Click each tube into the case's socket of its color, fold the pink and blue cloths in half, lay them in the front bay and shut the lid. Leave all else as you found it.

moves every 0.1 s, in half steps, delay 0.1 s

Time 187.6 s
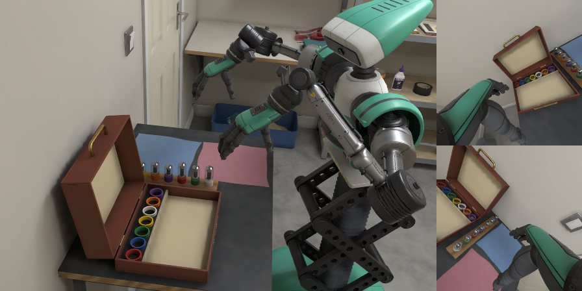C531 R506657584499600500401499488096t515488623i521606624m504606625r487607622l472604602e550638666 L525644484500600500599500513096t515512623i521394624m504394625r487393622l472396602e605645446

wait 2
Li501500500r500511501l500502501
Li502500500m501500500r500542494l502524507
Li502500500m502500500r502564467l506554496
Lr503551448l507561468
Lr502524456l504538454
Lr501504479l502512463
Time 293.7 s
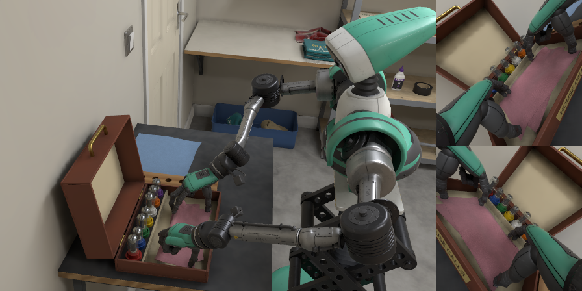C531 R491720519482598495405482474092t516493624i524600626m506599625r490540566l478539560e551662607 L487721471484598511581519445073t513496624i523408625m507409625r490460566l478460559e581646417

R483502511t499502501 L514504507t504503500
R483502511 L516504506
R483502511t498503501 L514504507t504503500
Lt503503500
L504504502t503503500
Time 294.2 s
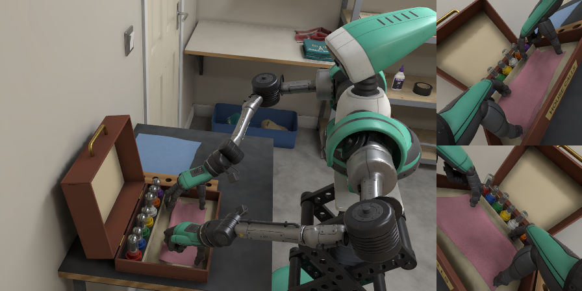C531 R487720521482598495405481474091t515493625i524600626m506599625r490540566l478539560e551661608 L490721473484598511581519444074t515498624i523408625m507409625r490460566l478460559e583644416

hold
Rt499503500
R498502504
R498494504
R498482501
R503472498t500499500 Lt501501500
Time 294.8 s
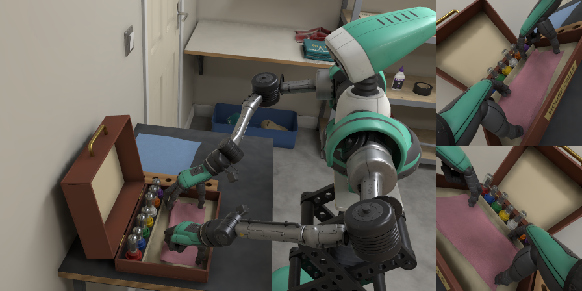C531 R487719522482598495405481474088t514497625i524600626m506599625r490540566l478539560e551661609 L490721473484598511581519444075t516499624i523408625m507409625r490460566l478460559e583644416

R507470496t501498500
R510468493
R512470492
R507482496
R502494499 Lt500501500
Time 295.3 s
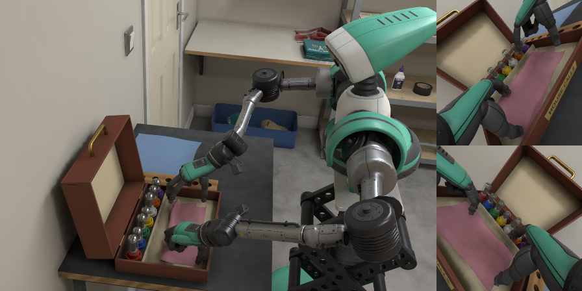C531 R489711521481598495405481474090t515495625i524600626m506599625r490540566l478539560e550657609 L490721473484598511581519445075t516499624i523408625m507409625r490460566l478460559e583644416

hold
hold
R495500506498494504500
R488502511497486509500 Lt501500500
R481506515495480513500 Lt500501500
R478506517494476516500 Lt500501500
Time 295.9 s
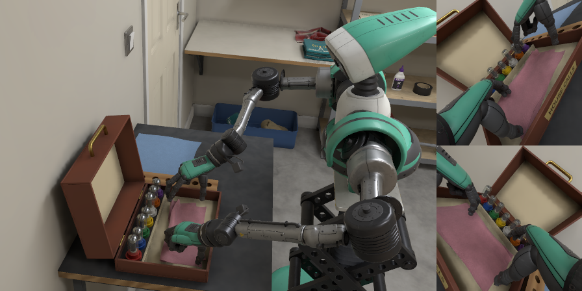C531 R487712522478597492408476468090t515495625i524600626m506599625r490540566l478539560e551657612 L490721473484598511581519445075t516499624i523408625m507409625r490460566l478460559e583644416

R479506519495478513500 Lt499500500
R486504515495482511500
R491502508497490507500
hold
hold
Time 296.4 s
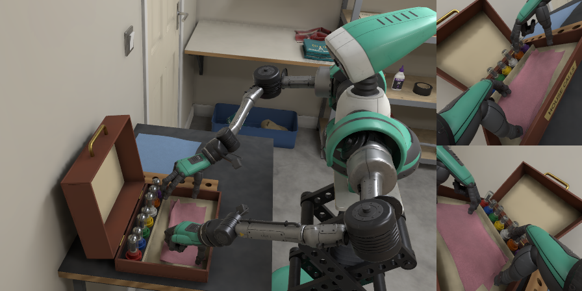C531 R483712525470594484417466455090t515495625i524600626m506599625r490540566l478539560e553659619 L490721473484598511581519445075t515499624i523408625m507409625r490460566l478460559e583644416

hold
hold
R499512498
R498522497
R499522498
R499518498 Lt500499500
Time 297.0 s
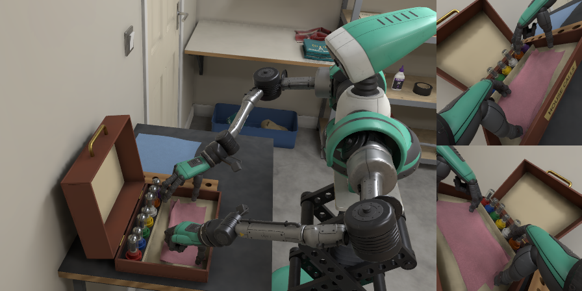C531 R483715525470594484417466456090t515495625i524600626m506599625r490540566l478539560e553660619 L490721473484598511581519445075t515499624i523408625m507409625r490460566l478460559e583644416

R499516498
R502514499
R508508497
R515506497
R519506497t501498499
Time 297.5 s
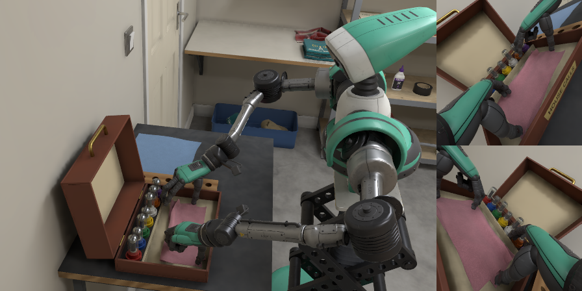C531 R484718524470594484417466455088t514496625i524600626m506599625r490540566l478539560e553662618 L490721473484598511581519445075t515498624i523408625m507409625r490460566l478460559e583644416

R521504495t502497499
R523504494t502496499
R523504494498500501500t502496499
R521504495t502496500
R521504495
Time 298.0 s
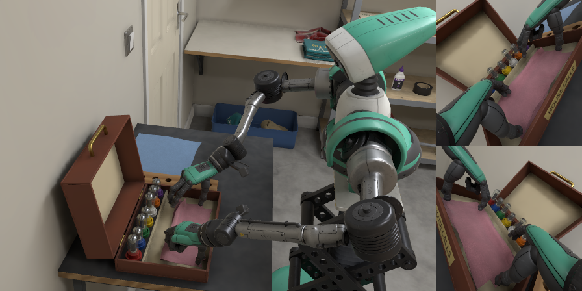C531 R489718523470594484417466455089t514496624i524600626m506599625r490540566l478539560e554663619 L490721473485598511581519445075t515498624i523408625m507409625r490460566l478460559e583644416

Rt503496499
R504504499
hold
hold
hold
R505506497502500496500
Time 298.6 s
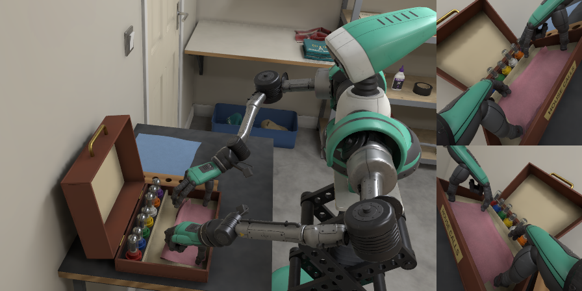C531 R492718523470594484417466455091t515493624i524600626m506599625r490540566l478539560e554664620 L490721473485598511581519445075t515498624i523408625m507409625r490460566l478460559e583644416

R511508495505500489500t502499500
R514510493507500488500
R512506492505500489500 L500502500
R507494496503500493500 L500492500
R499480498 L500480500
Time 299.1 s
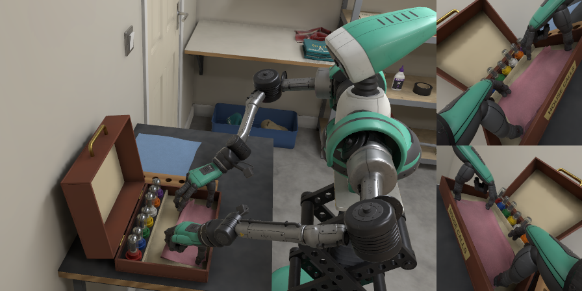C531 R494719521478597488415474454091t516493624i524600626m506599625r490540566l478539560e553661618 L490721473485598511581519445075t515498624i523408625m507409625r490460566l478460559e583644416

R494464499t499501501 L497464502
R492456498 L493454504
R488452496 L490450507
R487456495 L488454508
R492472496t499501500 L493472504
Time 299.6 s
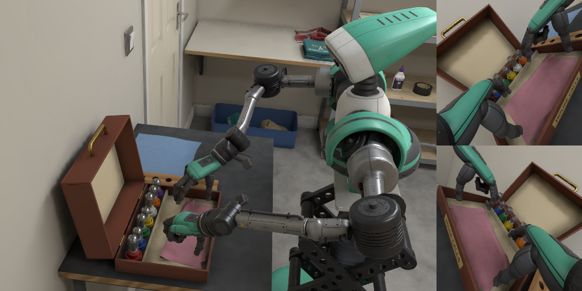C531 R493710521478597488415475454091t516493625i524600626m506599625r490540566l478539560e552656617 L489712474484598511581519445074t515498624i523408625m507409625r490460566l478460559e584641416

L497490502
L500498500
hold
R501500502t500501500i500498500m500497500 L501500502t500497500i500503500m500503500
R501496509502508496500t500507500i500492500m500491500 L501496509498496497500t500491500i500509500m500508500
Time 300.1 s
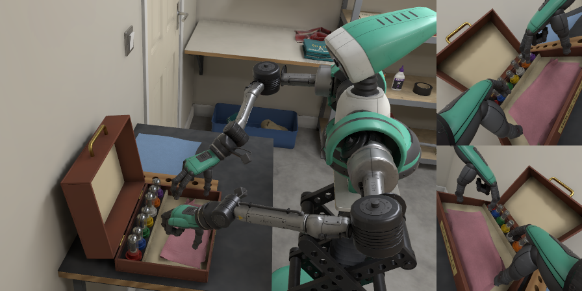C531 R492707520478597488415475454090t515494625i524600626m506599625r490540566l478539560e551654617 L488708474484598511581519445074t515498624i523408625m507409625r490460566l478460559e585641416

R501492519502516492500t500510500i500489500m500488500 L501492519498492494500t500488500i500512500m500512500
R501488526502524489500t500510499i500489499m500488500 L500488524497486492500t500488500i500512500m500512500
R501486533504530488500t500509499i500489500m500488500 L499484530496482491500t500489500i500512500m500512500
R502484535503532486500t500510500i500488500m500488500 L501482533495480489500t500490500i500511500m500511500
R502484535503532486500t500511500i500487500m500488500 L499482534493480490500t500492500i500505500m500505500
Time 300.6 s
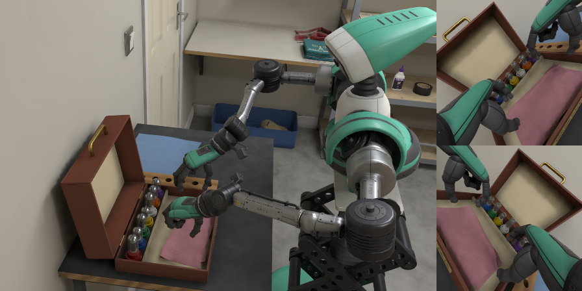C531 R492704527485599493406484471060t515508624i523583625m506582625r490540566l478539560e551652617 L488706480490599507588512454042t515482624i523426625m507425626r490460566l478460559e582644417

R503484539504532485500t500511500i500488500m500489500 L499482537493480490500t500498500i500503500m500504500
R502484545504532485500t500510500i500495500m500495500 L499484542495480489500t500501500m500501500
R499484559505530487500t500504500m500499500 L498484554496480491500t500496499i500504499m499504499
R497488574504528488500t501508499i500494499m500494499r500500499l501500499 L497486570494482492500t500498500i500501500m499500500e435556537
R496492587502518492500t500501500i500498500m500498500r500501500l501500500 L496488587497488495500t500496499i500502499m500502499
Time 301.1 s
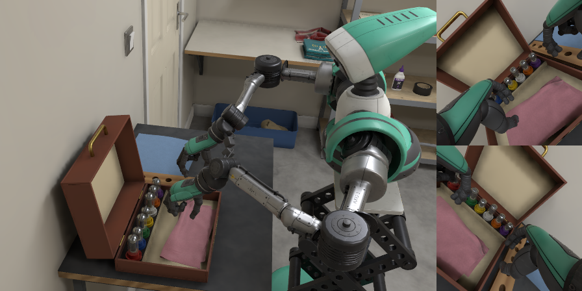C531 R493700540497600499400497500035t515521624i523572625m506571625r490540566l478539560e552648619 L488701492498600502596502472030t515476624i523432625m506432625r490460566l478460559e572655421

R495496600502508496500t500504499i500498499m500498499 L497494599t500500501i500499500m500499500
R494498605t501515497i499493499m500494498r500501498l500500498 L496500604499500498500t500501500
R496500604t500501500i500501500m500501500r500499500l499500500 L496500604
R495500603r500499500l500500501 L496500604
R495500603t499492502l500500501 L498500603
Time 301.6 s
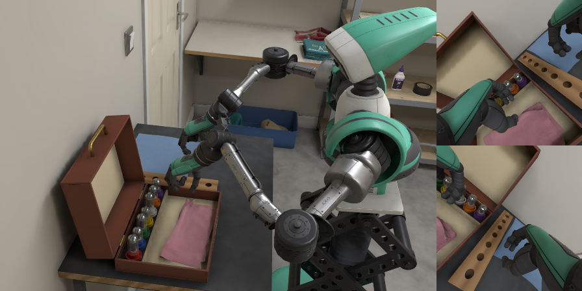C531 R492699567500600500400500506021t516530623i523566625m506566624r490540565l478539559e560647637 L486700519501600500597499475030t515476624i523431625m506431625r490460566l478460559e552670437

R493500604m500502501 L495498603
R490500603 L491498600e452510586
R484502601 L481500597e457502587
R474502600 L471500592
R463502595500502500500 L459500586501502502500
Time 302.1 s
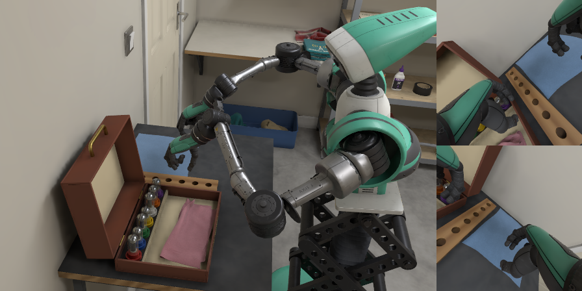C531 R488700594500600500400500506030t515524625i524569625m506569625r490540566l478539560e574647652 L483700546501600500597499475030t515476624i523431625m506431625r490460566l478460559e538674461

R454502592 L449500578
R445504586500504500500 L438502569501504502500
R440504582 L429502563
R438504576500504500500 L427500559501502502500
R440504572 L431500554501502502500
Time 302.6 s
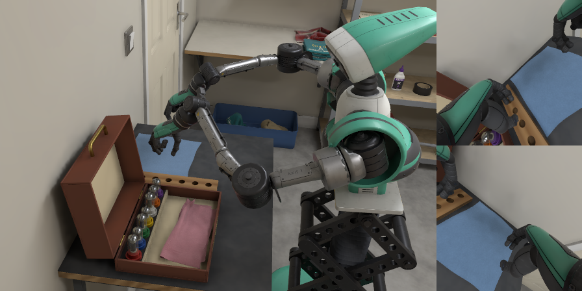C531 R474700618500600499400500508030t515524625i524569625m506569625r490540566l478539560e576648654 L467701566501600500596499473030t515476624i523431625m506431625r490460566l478460559e532671484

R451504560501502502500 L443500544501502502500
R464502544 L458500531501502502500
R480500521 L476500514
R495498506
hold
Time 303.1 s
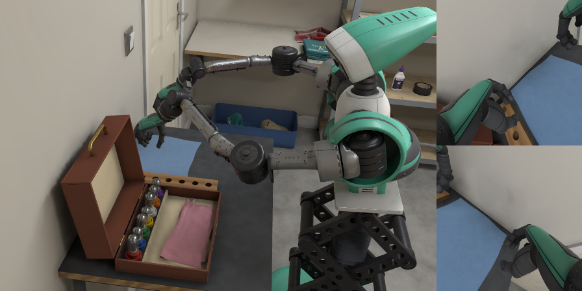C531 R464701630500600499400500509030t515524625i524569625m506569625r490540566l478539560e571649649 L456701575501600500596499471030t515476624i523431625m506431625r490460566l478460559e531665501

L501500497501500502500
L500500500
R502502499t500498500i500502501m500502500 L501504502t500503500i500496500m500496500
R502520492502502503500t500492500i500508501m500508500 L503522505501500504500t500509500i500490500m500490500
R503540483503502508500t500487500i500512500m500513500 L505542511504502509500t500512500i500487500m500487500e505522489
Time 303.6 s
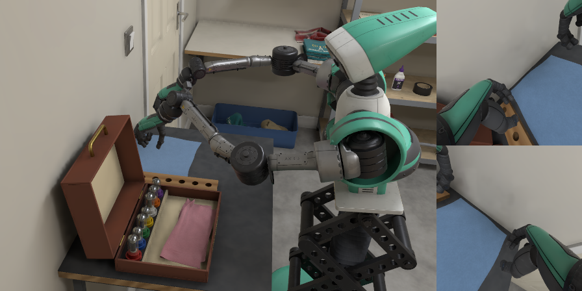C531 R464701630499600500400499510032t515523625i524571626m506571625r490540566l478539560e571649649 L455702575500600500596500471034t515478624i523429625m506429625r490460566l478460559e531665501

R503556476501502512500 L506560513505502511500e508530487
R503562476502502513500 L506570513503502512500
R505562482501502509500 L505568511502500511500
R503554491 L502556506
R501542497499500503500 L501542502501500502500
